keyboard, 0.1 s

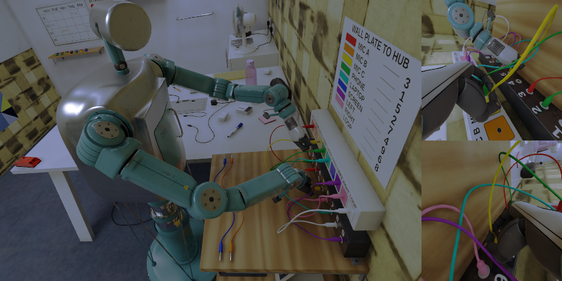R 268 753 607, 63 76 -14, 6 13 99, 0, tips 18 38 105, 20 52 106, 7 43 68. L 275 609 704, 64 77 4, 8 -12 99, 0, tips 19 -38 104, 21 -53 106, 7 -44 64. Base. Camera 778, -9 60 79, 99 15 0

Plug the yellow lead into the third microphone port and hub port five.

R> w2 middle 0 0 -2 L> d1 s1 thumb 0 -1 -1 index 0 1 -1
